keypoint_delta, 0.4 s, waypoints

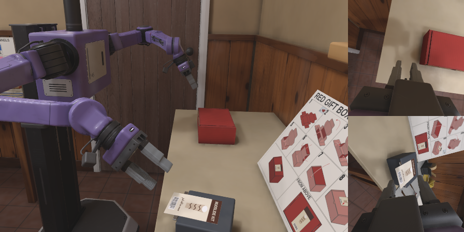R -31 333 531, 78 58 -22, 56 -81 -16, 55. L 103 304 1273, 50 87 -3, -6 0 -100, 24. Base. Camera 1245, 1 34 94, 100 -2 0

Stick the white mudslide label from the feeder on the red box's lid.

R537539476500499498499498498 L501500500 B500500500
